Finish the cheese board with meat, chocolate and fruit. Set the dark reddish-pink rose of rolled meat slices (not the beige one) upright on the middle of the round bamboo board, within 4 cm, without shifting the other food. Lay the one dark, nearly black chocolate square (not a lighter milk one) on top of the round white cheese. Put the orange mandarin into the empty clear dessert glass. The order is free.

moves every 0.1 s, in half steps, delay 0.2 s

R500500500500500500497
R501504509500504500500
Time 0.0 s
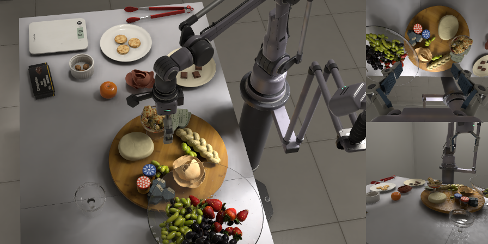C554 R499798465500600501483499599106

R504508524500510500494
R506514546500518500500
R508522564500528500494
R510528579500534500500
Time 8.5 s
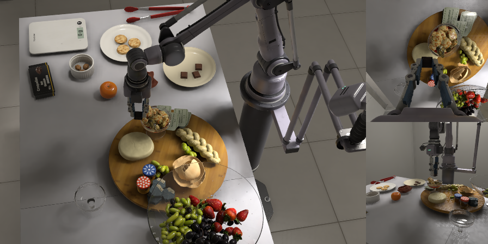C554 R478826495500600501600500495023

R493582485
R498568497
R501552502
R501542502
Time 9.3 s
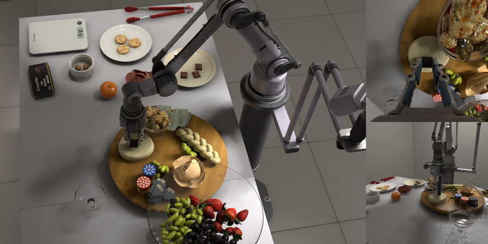C554 R475852488500600500600500494023

hold
R500502500500500500512
hold
hold
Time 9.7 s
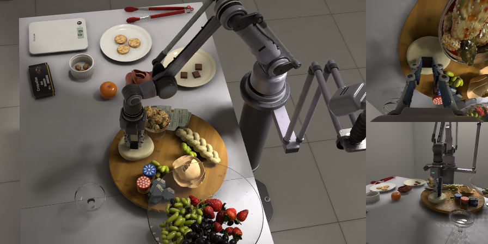C554 R475853488500600500600500494023

hold
hold
hold
R500474500
R500446500
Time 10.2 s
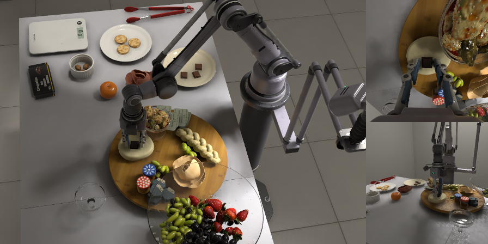C554 R475854488500600500600500494035

R500424500
R500412504500500500503
R501408521
R501418542500502500510
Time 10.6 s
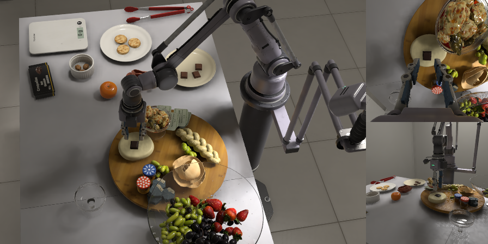C554 R475841488500600500600500494035

R503446572
R504476595501502502509
R504494607
R504498607500500500508
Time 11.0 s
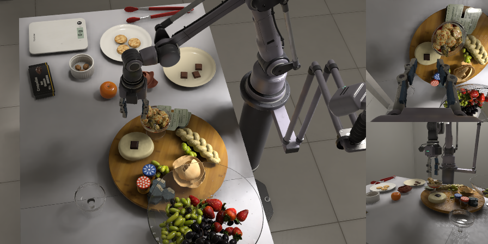C554 R476826500500600500600500493050

R506500608
R504500607502502499508
R504500607
R504500607503502501508
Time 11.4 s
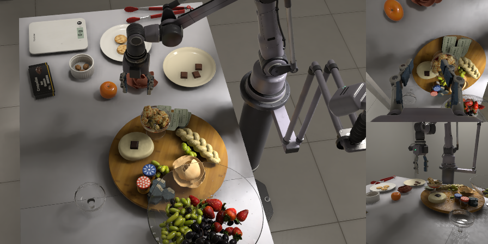C554 R477825523500600499600500493067

R504500607
R503504605500500500510
R503516600500500500500
R505534592
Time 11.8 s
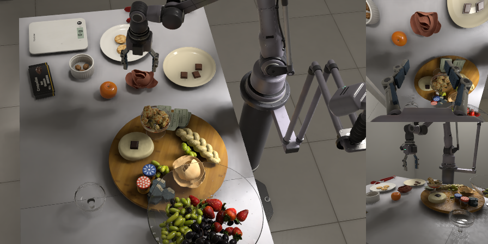C554 R478825547500600500600500492084

R503562564503502501500
R500584533
R500582512
R499566503
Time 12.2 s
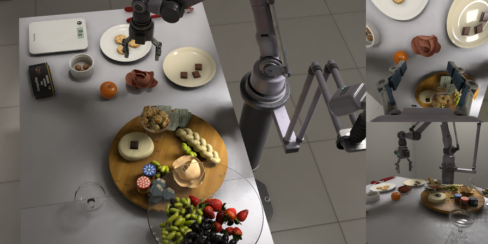C554 R479836564500600500600500491091

R500536500
hold
hold
hold
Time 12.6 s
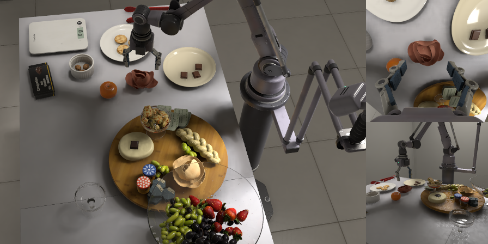C554 R479848565500600500600500491091

R500518500
R501536502500502500500
R501544502
R499544503500502500500
R498542501
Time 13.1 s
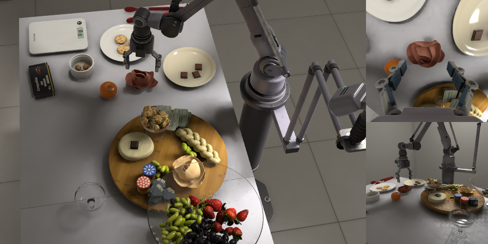C554 R479851565500600500600500490091

R500538500
R500532500
R500524500
R500514500
